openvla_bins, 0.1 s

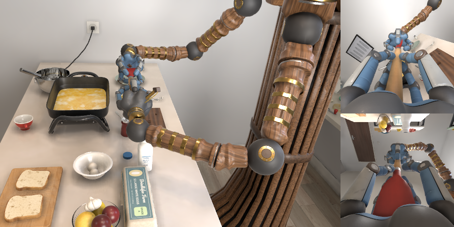R -173 -162 1362, 15 55 -82, 76 -60 -27, 31, tips 0 -24 179, 33 0 179, 0 27 180, -28 0 180. L -155 -103 1270, -17 -56 81, 98 -2 19, 20, tips 0 20 177, 21 0 178, 1 -20 178, -19 0 177. Base. Camera 844, 8 -87 -49

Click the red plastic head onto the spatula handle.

128 127 130 128 128 128 26 128 130 128 126 128 128 128 126 127 129 128 127 128 128 128 128 128 128 7 128 127 126 126 128 126 128 130 126 130 128 126 128 128 128
